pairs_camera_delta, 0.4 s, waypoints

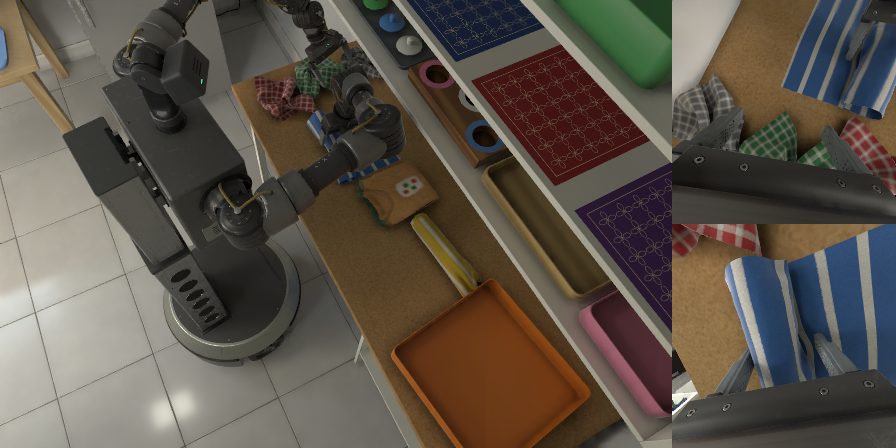R -3 -276 1585, -20 37 91, 88 -34 33, 81. L 3 -492 1615, 41 60 69, -75 65 -11, 110. Base. Camera 2175, 2 -44 -90

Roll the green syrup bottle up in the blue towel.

R: position x=-1 y=+0 z=+0 rotation rx=+7.7 ry=+13.3 rz=-6.3 | L: position x=+0 y=+0 z=+0 | base forward=+0 left=+0 turn_left=+0.0
